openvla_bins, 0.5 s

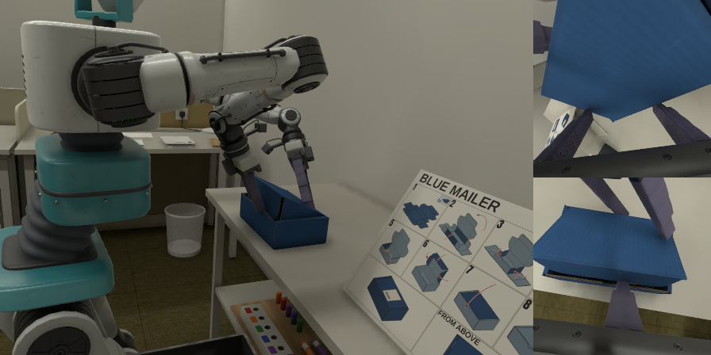R -20 78 1079, 31 85 42, 41 27 -87, 0. L 115 71 1119, 19 93 -32, 20 28 94, 110. Base. Camera 447, 8 -96 -27

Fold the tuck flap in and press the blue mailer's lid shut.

122 114 121 128 128 128 0 128 131 129 128 128 128 219 128 128 128
